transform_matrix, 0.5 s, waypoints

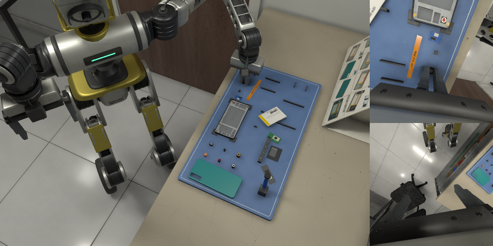R 359 -183 381, 0 0 -100, 0 100 0, 110. L 188 470 30, 0 0 -100, -76 -65 0, 11. Base. Camera 910 -45 1059, -52 19 -83, 40 92 -4
right matrix: -1.000 0.000 0.002 0.359 0.000 1.000 -0.002 -0.183 -0.002 -0.002 -1.000 0.381; gripper: 0.110
left matrix: 0.647 -0.763 -0.001 0.188 -0.763 -0.647 0.001 0.470 -0.001 0.000 -1.000 0.030; gripper: 0.011
base: 0.000 0.000 0.000

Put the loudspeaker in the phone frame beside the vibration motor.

left matrix: 0.637 -0.771 0.003 0.188 -0.771 -0.637 -0.003 0.469 0.004 0.000 -1.000 0.037; gripper: 0.008
base: 0.000 0.000 -0.001
